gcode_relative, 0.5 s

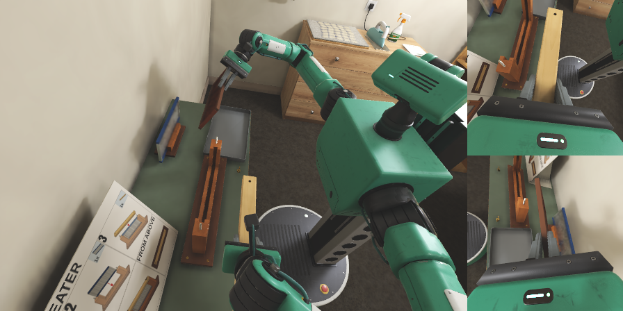R 524 -311 287, 46 62 -63, 86 -11 51, 12. L 457 271 228, -7 -68 -73, -99 10 0, 40. Base. Camera 562 495 786, -11 -66 -74, -99 2 12

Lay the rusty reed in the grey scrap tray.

T1 G91 G1 X-39.7 Y-45.9 Z-83.8 A-1.5 B-11.2 C-0.7 S0.0
T2 G91 G1 X0.0 Y-0.3 Z0.1 A0.0 B0.0 C0.0 S29.8
